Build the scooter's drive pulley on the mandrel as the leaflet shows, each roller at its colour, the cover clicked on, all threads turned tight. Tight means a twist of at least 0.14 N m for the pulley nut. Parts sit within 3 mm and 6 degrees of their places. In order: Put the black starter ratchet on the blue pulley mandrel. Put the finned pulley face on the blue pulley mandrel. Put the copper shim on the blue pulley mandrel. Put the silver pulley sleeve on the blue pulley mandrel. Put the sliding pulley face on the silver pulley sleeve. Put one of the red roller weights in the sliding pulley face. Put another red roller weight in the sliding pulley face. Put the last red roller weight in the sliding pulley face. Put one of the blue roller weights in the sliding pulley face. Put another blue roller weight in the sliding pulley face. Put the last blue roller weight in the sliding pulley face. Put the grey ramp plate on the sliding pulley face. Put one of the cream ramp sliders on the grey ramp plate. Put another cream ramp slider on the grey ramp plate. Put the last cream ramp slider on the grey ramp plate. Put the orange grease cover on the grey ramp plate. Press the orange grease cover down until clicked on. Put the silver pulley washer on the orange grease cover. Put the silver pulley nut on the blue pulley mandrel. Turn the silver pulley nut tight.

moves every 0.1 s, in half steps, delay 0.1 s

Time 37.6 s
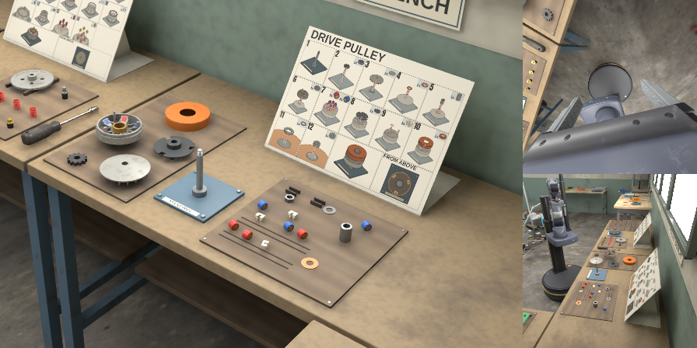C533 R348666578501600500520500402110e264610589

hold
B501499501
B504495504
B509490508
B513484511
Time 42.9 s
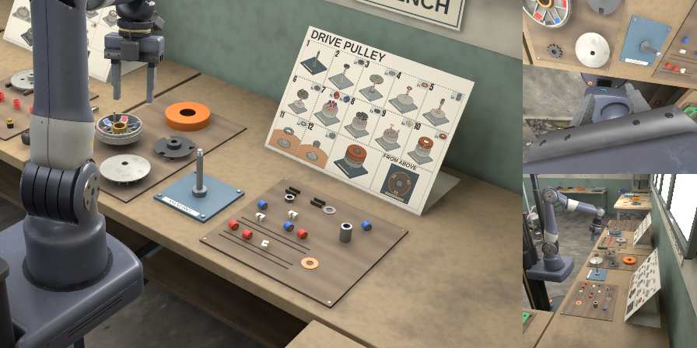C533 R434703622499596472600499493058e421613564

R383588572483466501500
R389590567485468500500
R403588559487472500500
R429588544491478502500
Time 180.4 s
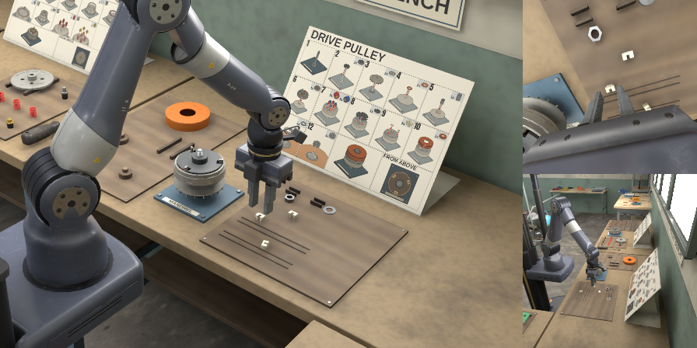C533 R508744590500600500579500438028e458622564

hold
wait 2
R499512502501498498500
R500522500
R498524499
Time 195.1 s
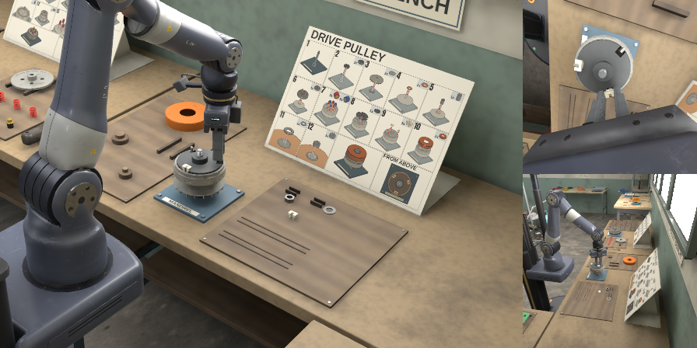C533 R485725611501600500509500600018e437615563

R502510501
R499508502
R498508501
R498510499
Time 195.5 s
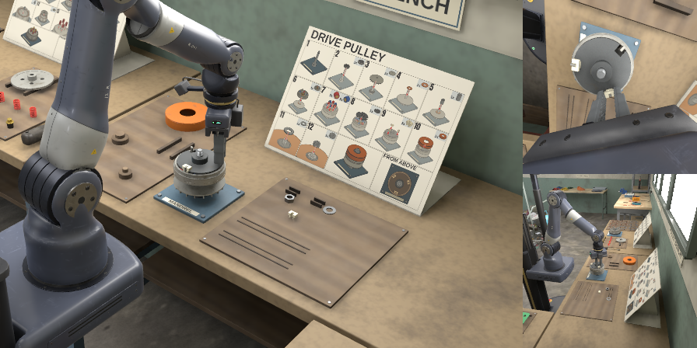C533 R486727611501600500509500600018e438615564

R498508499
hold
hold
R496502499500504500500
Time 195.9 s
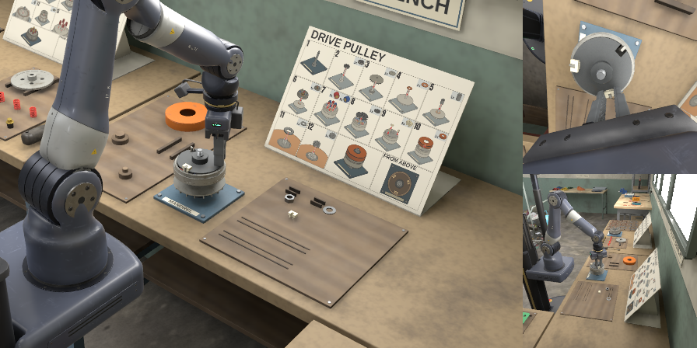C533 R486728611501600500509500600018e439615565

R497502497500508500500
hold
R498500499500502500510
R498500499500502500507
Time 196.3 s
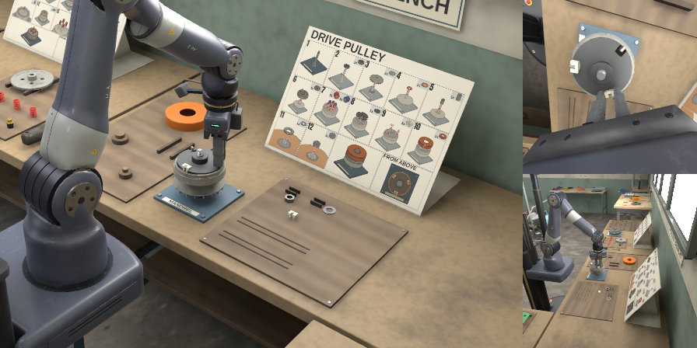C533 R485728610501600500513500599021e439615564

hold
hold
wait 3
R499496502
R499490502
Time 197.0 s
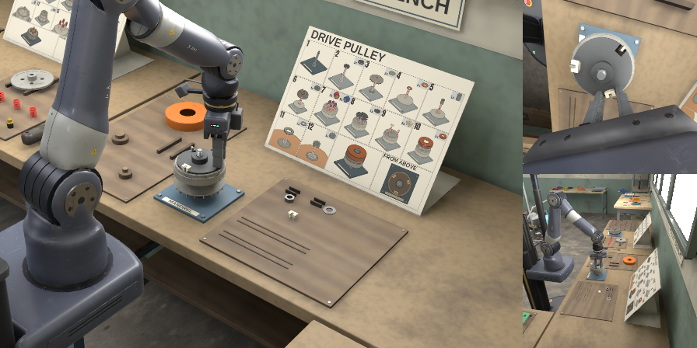C533 R485728610501600500513500599025e439615564

R500484500498502499500
R506476495498514499500
R517472492500528500504
R531474486500550500500
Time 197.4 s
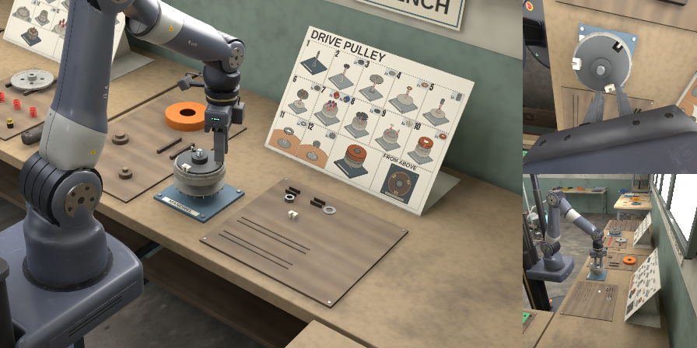C533 R487724609501600499520500598025e438615563

R545480482500572500500
R557488477500590500500
R564496475500600500500
R569506472500606500500
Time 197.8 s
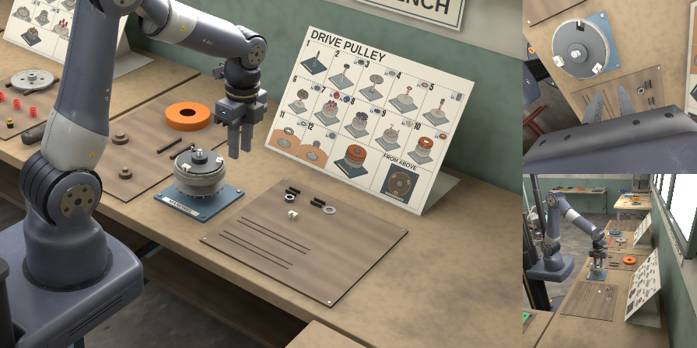C533 R500720604500600500577500563029e442616562

R567516472500606500500
R567526472499608498500
R564534473499606498500
R559542476501596498500
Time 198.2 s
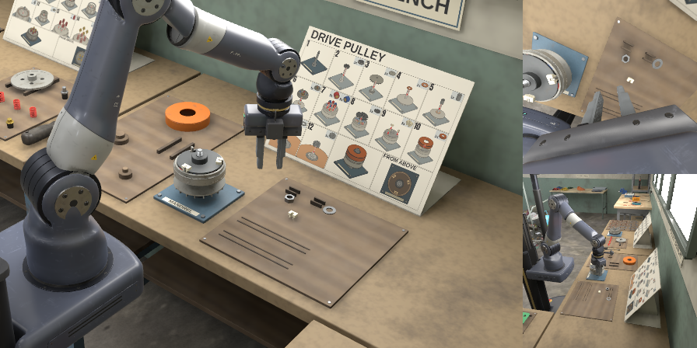C533 R515725598499600500599500489029e453620563

R555550476501586498500
R539552482500566500500
R526552489501546498500
R512544495499522498500
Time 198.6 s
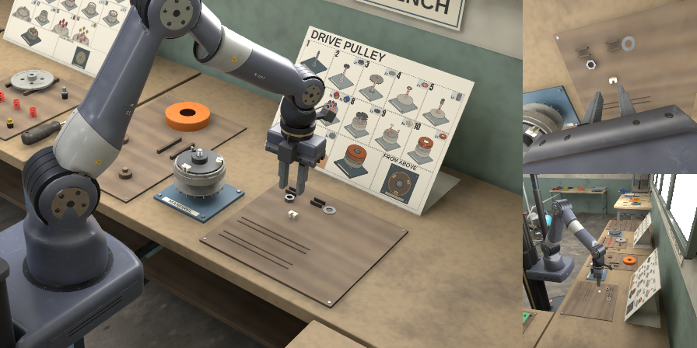C533 R524736594500600500581501442029e464626565

R502536499498508499500
R498524501
R498518501
R498514499
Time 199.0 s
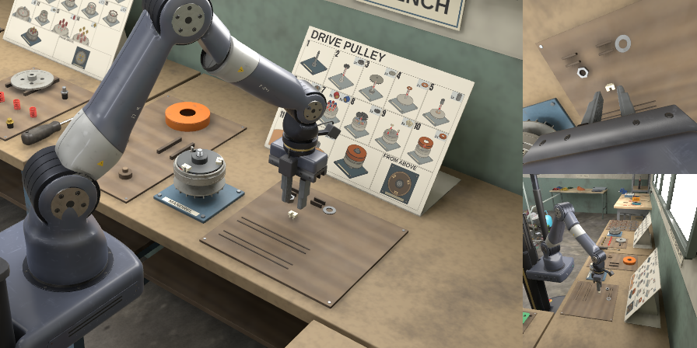C533 R525742594500600500579500439029e467628567

R498510499
R498506499
hold
hold
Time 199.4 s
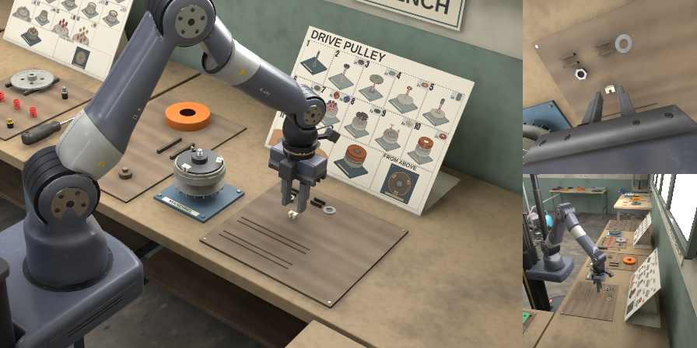C533 R525744594500600500579500439029e468629567

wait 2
R498512499
R498524499501498498500
R498524499
R498516499
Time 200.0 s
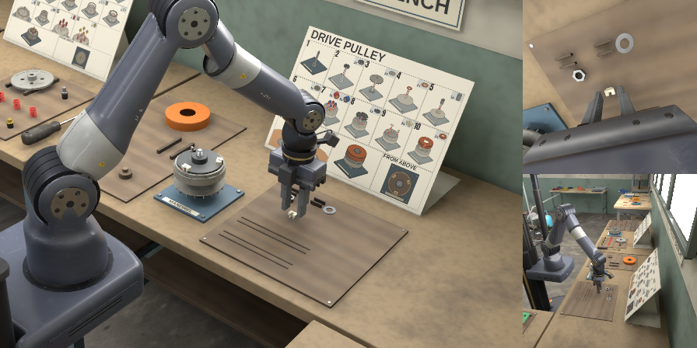C533 R525748593500600500580500439029e469630568

R498508501
hold
hold
R498500499500500500485
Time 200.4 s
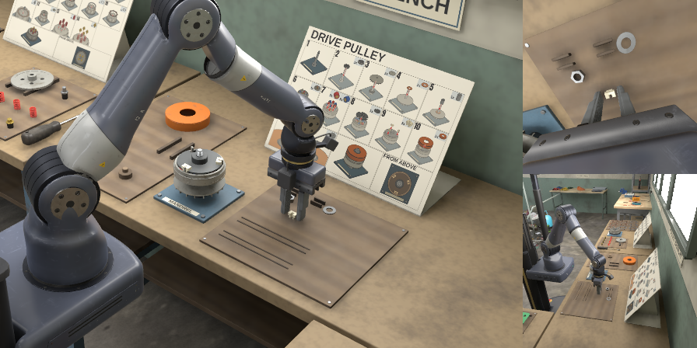C533 R525749594500600500580500439029e470631568

hold
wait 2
R498500499500500500493
hold
hold
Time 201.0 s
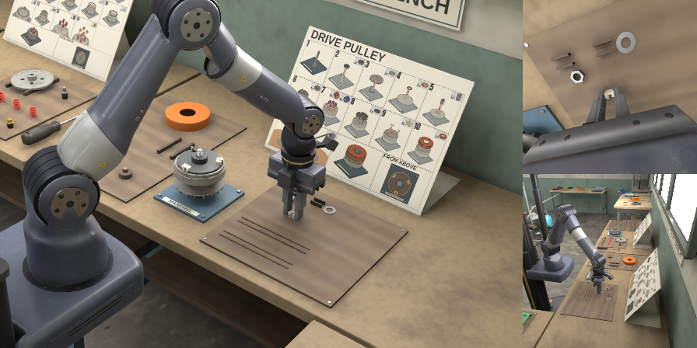C533 R525749593500600500580500439018e470631568

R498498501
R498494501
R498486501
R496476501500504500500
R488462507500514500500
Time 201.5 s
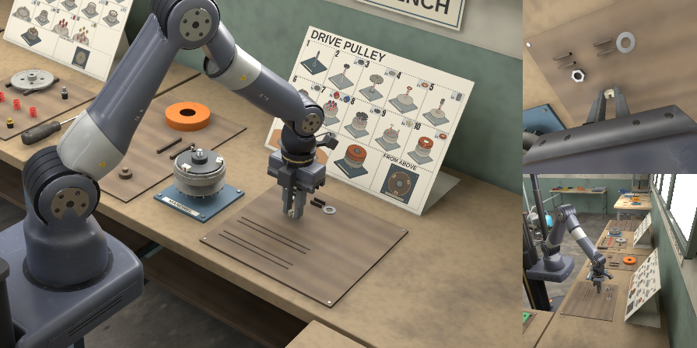C533 R525747593500600500580500439018e469630568

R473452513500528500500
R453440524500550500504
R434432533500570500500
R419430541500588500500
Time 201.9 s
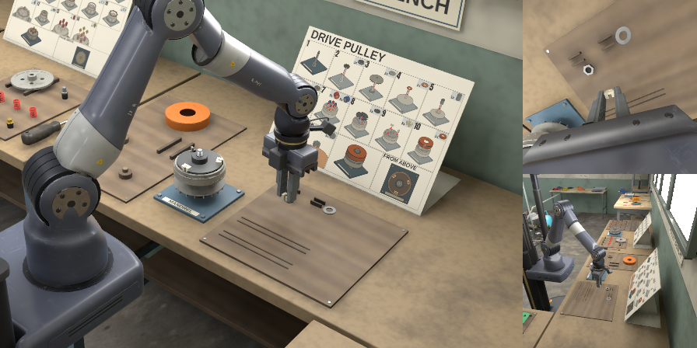C533 R517735597500600500559500419018e457622566

R407434546500602500500
R405442547500604500500
R405452547499606502500
R404464549499606502500
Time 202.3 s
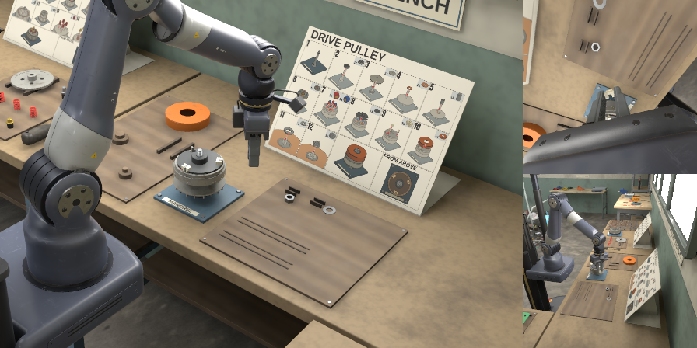C533 R498721607501600500488500401018e441616563

R404476549500606500500
R410490545500598500500
R422502540500588500500
R442512529500566500500
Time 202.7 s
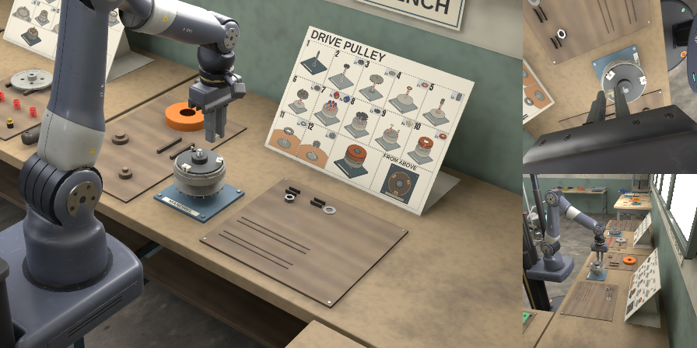C533 R478717617500600500424500436018e432614562

R461518520502544501500
R480518511502524501500
R490518505500510500500
R496518501
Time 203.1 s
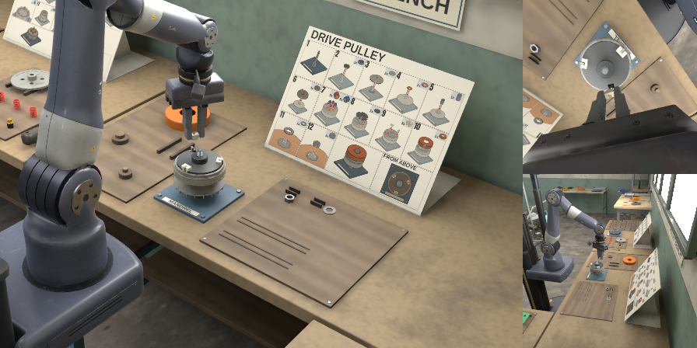C533 R471720621500600500408500460018e432614564

R498516501
R500512500
R500510500
R498506501
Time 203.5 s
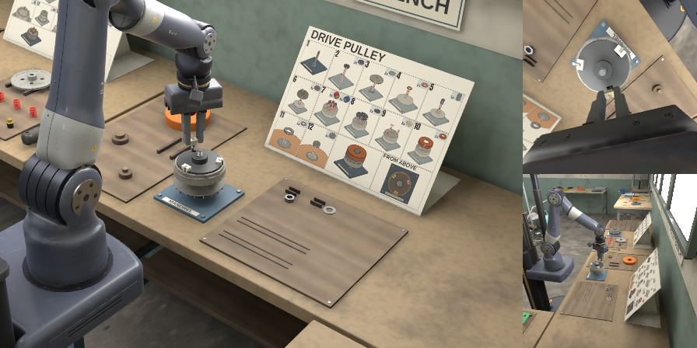C533 R471723621500600500408500461018e433614565

R498504501
hold
hold
hold
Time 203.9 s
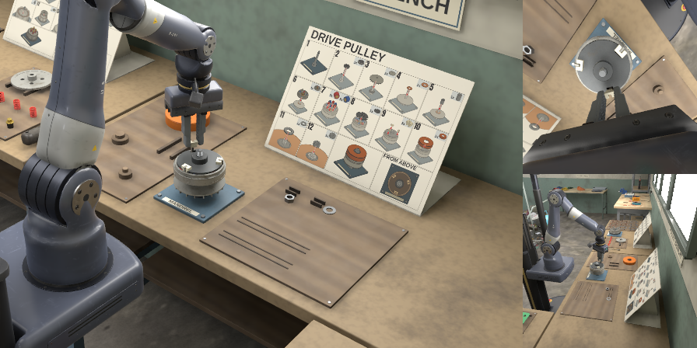C533 R471724621500600500408500460018e433614565

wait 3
R496502501500498500500
R496506501
R498508501
R498510501
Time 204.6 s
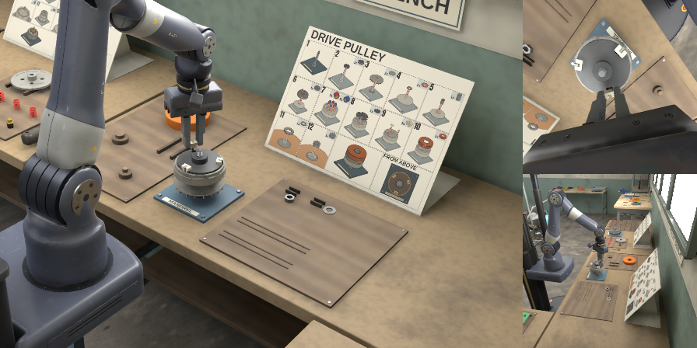C533 R471725621500600500409500460018e433615566

R498510501
R497510503
R497508503
R498508501
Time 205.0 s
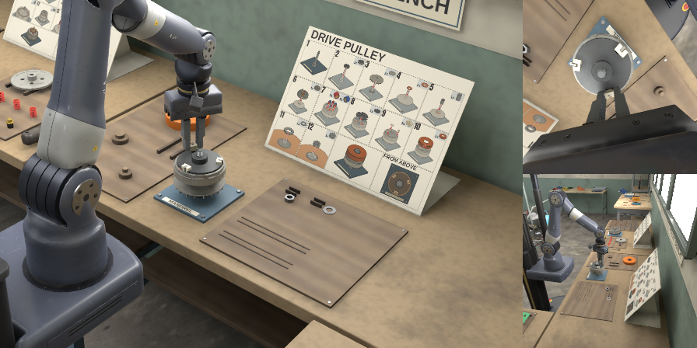C533 R471727621500600500408500460018e434615567

R498510499
R498508499
R498504501
hold
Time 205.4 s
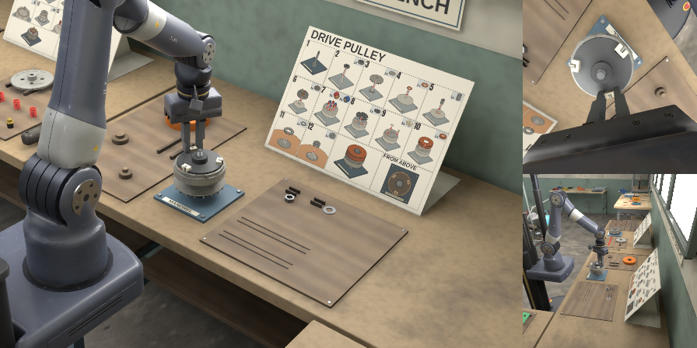C533 R471728621500600500408500460018e434615568

hold
hold
R498500501502500499510
R498500501502500499507
R498500499500500500500
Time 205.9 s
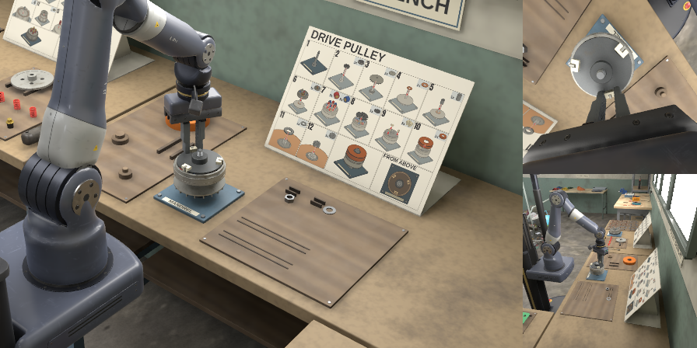C533 R471728621500600501408501460026e434615568

hold
hold
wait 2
R498496501
R498490501
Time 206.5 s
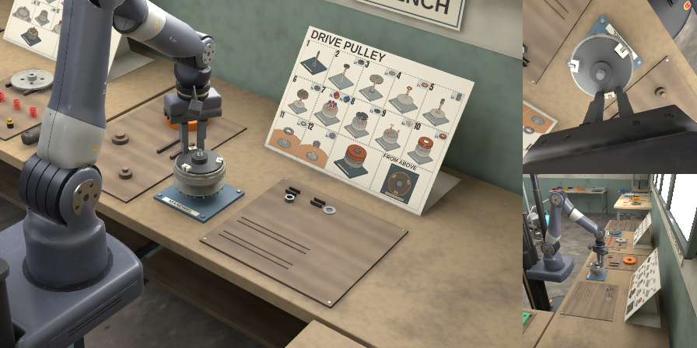C533 R471728621500600501408500460025e434615567

R498484506
R496480520
R495480538500500500540
R494484569500500500540
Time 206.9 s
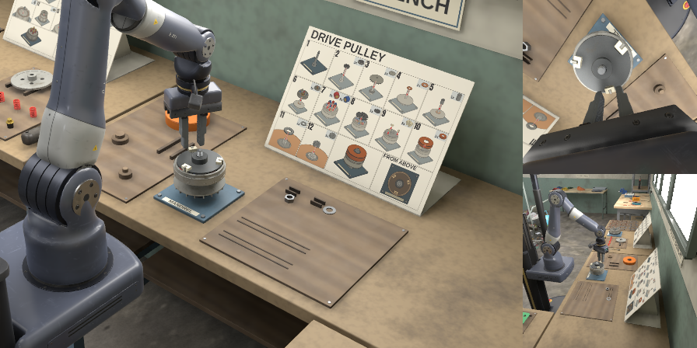C533 R470724624500600501408500460025e433615568

R492490598500500500540
R489498622498500499540
R488506634500500500540
R488516642500500500540
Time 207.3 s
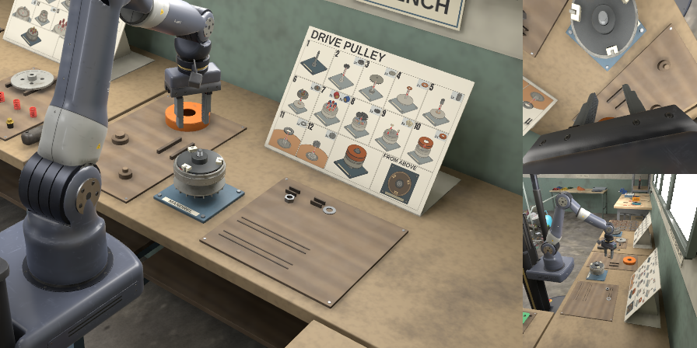C533 R469722646500600500408500460057e437622584

R488524640500502500540
R488534628500502500540
R489542616
R491546587502500499500
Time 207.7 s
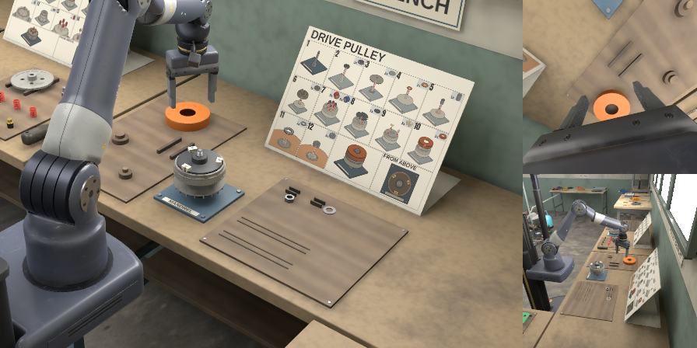C533 R467728675500600499408499460093e440639606

R496546557
R497542530
R499536512
R497524503
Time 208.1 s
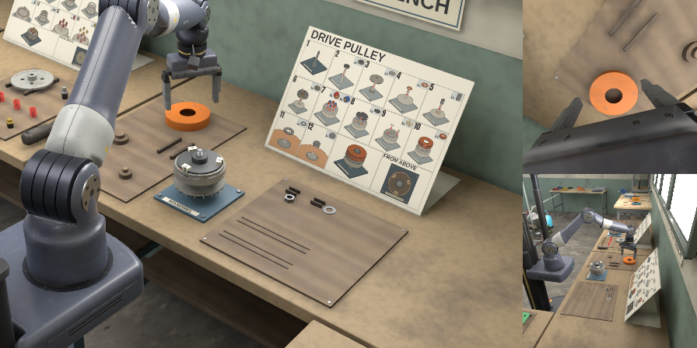C533 R466738686500600500408500460110e441647613

R498516499
R498514499
R498512499
hold
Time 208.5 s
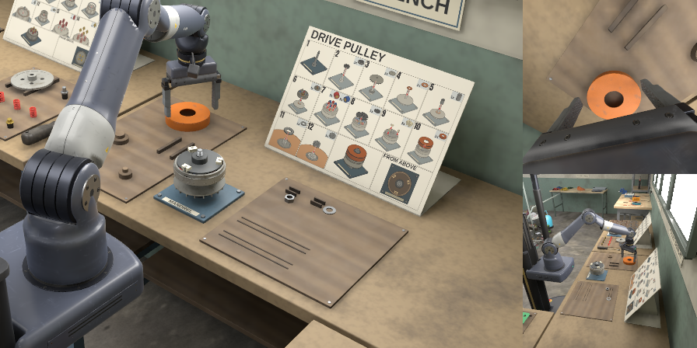C533 R466741686500600500408500460110e441648614

R498502499
hold
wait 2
R498512499
R496522499
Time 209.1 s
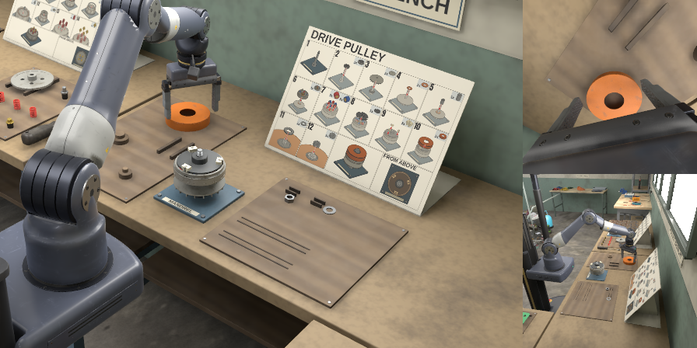C533 R466742686500600500408500460110e441649614

R496528499
R496526499
R498522499
R498514501
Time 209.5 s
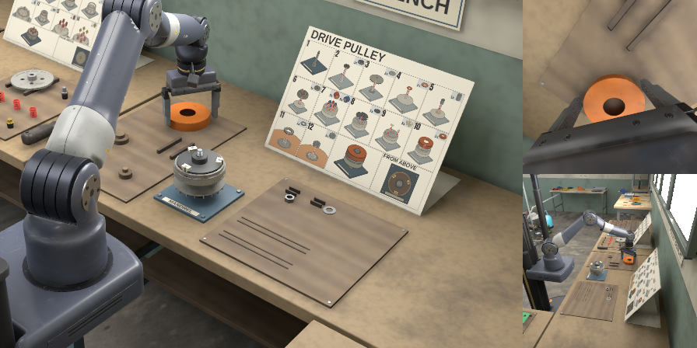C533 R466748686500600500408500460110e441651615

R498508501
hold
hold
R498500499500500500492
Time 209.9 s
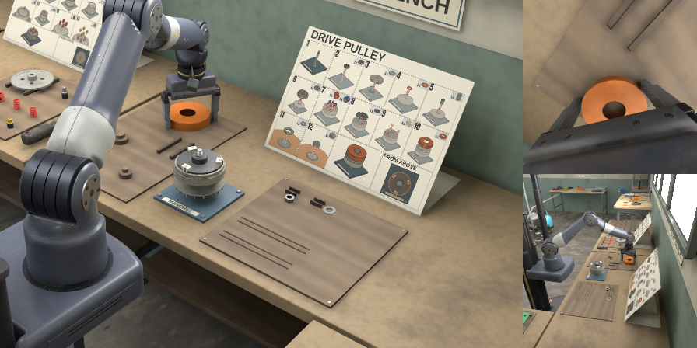C533 R465749686500600500408500460110e442651616

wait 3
R498500501500500500494
hold
R498500499
hold
hold
R498496501
R498490501
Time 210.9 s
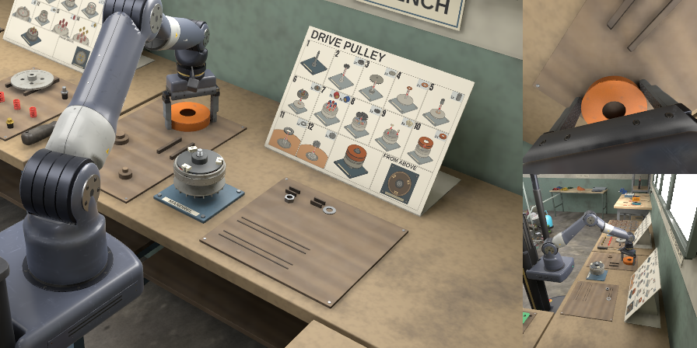C533 R465749686500600500408500460106e442651615

R498476499
R499462496
R501442482
R503426461
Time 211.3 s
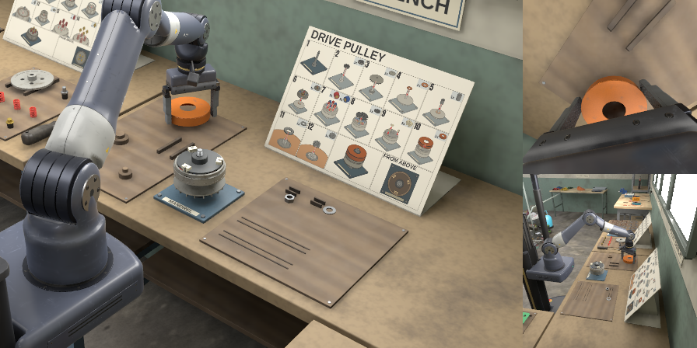C533 R466743685500600500408500460106e441647612

R508418431
R512416403
R516422382
R518434368
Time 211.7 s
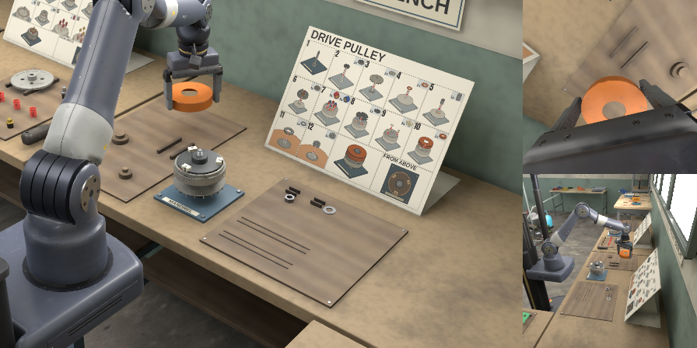C533 R468727672500600501408500460106e440634600

R518454361
R519470358
R518486361
R517496363
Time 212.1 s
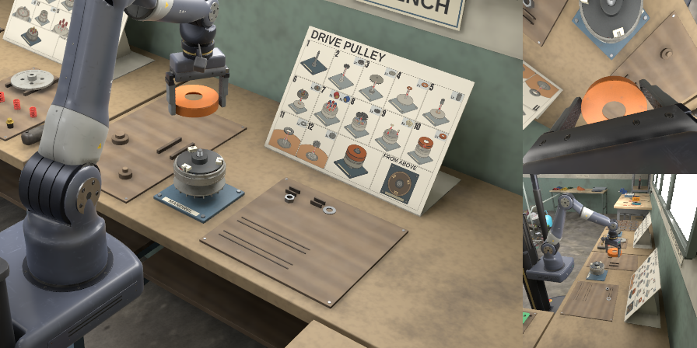C533 R473716638500600501408500460106e435616571

R517500370
R515500386
R511502414
R507502442
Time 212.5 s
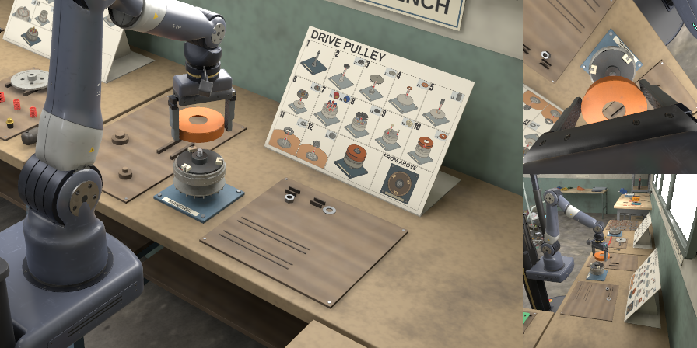C533 R476716612500600501408500460106e429612556

R503506468
R501508488
R501512498
R499514502
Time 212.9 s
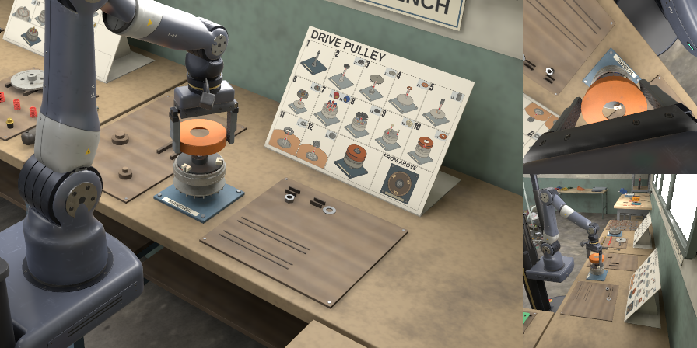C533 R477717606500600500408500460106e429612555

R498512501
R498510501
R498508499
hold
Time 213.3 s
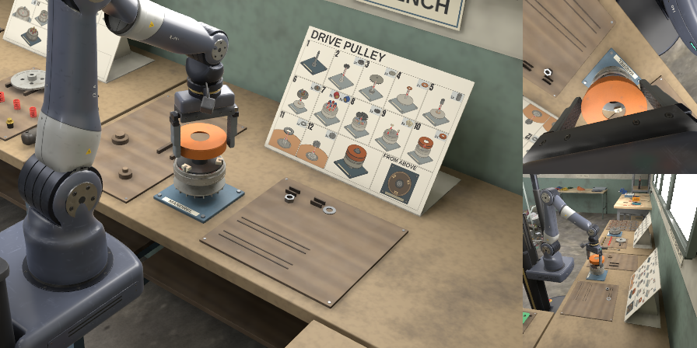C533 R478719606500600500408500460106e430612556

R498500501
hold
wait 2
R498516501
R498534501
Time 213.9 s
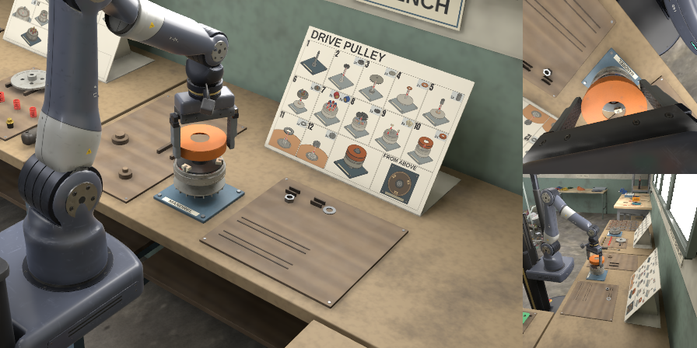C533 R478720606500600500408500460106e430612556

R498542501
R498538501
R496528501
R498518499
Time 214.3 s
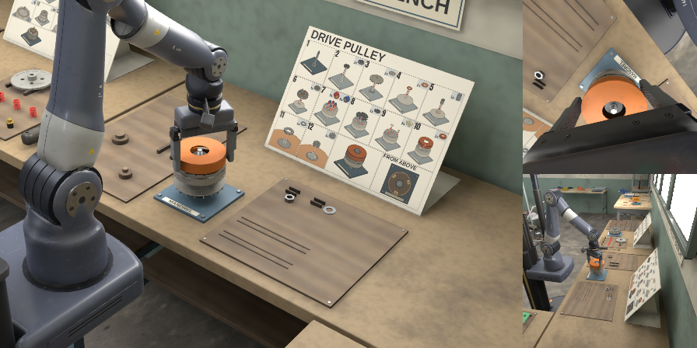C533 R477729606500600500408500460106e434614561

hold
R498504501
hold
hold
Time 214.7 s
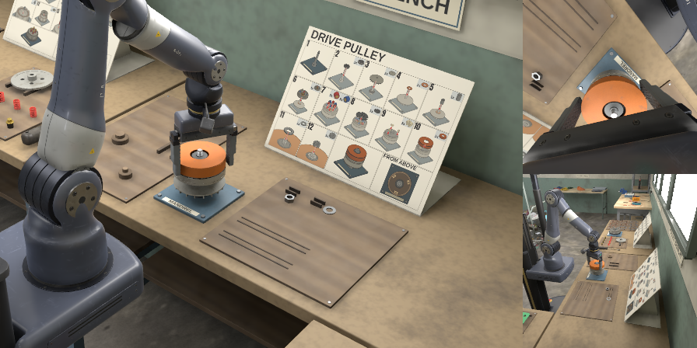C533 R477730606500600500408500460106e435614561

hold
hold
hold
hold
R498500501500500500510
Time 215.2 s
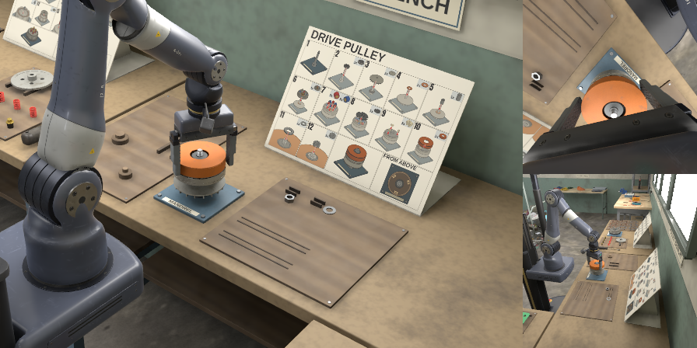C533 R477730606500600500408500460106e435614561

hold
hold
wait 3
R498488499
R498474501
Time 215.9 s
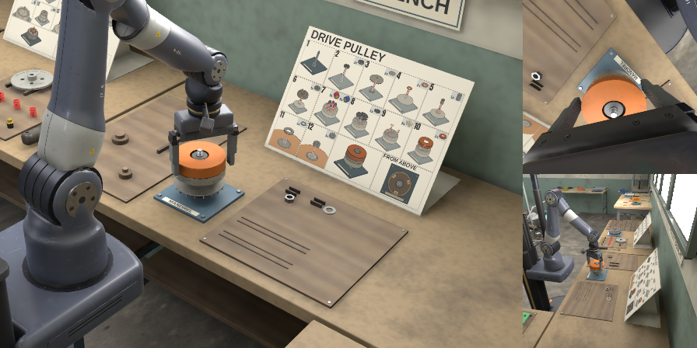C533 R477730606500600500408500460110e434614561

R496468505
R495470511500500500478
R492480519
R489488524
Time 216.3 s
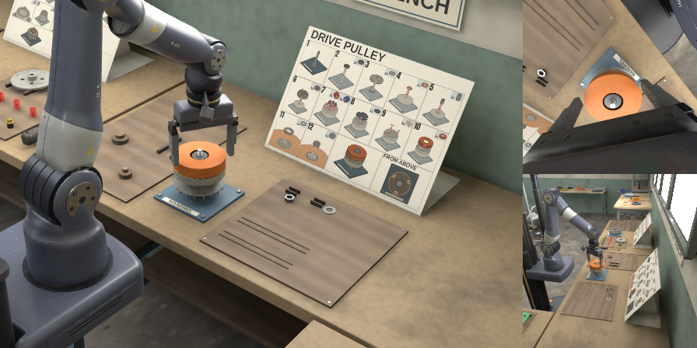C533 R477723607500600500408500460101e431613559

R489498522
R492508514
R495512509
R497514503
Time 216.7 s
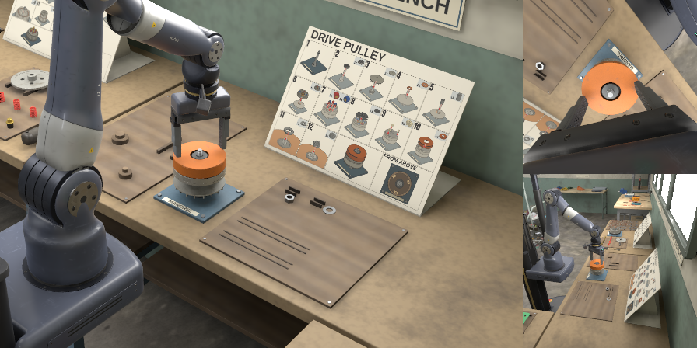C533 R475723611500600500408500460088e432613560

R498514499
R498514499
R498514499
R498520499
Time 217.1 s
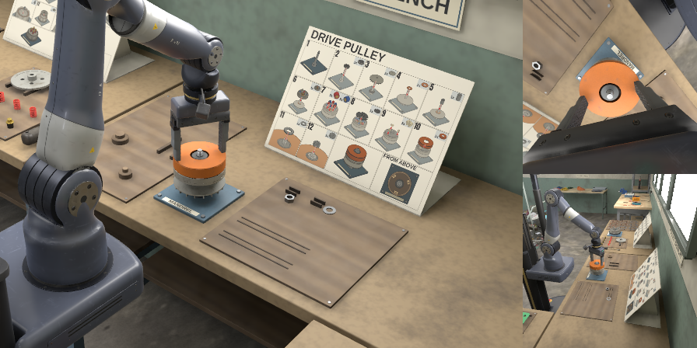C533 R475725611500600500408500460088e433613561

R498522499
R498524499
R498524501
hold
hold
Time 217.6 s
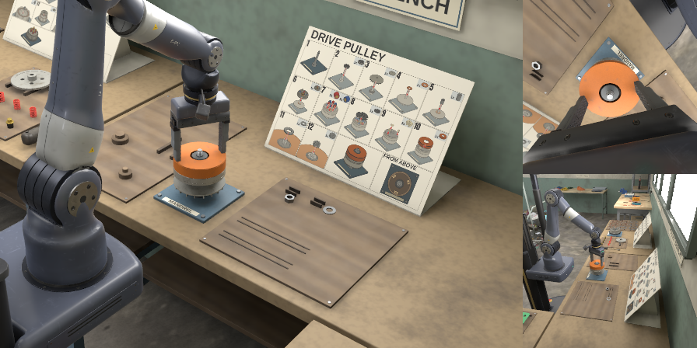C533 R475725611500600500408500460088e433613562

R498520499
R498516499
R498502499
R500486500
R511468499
R528460498500498500460
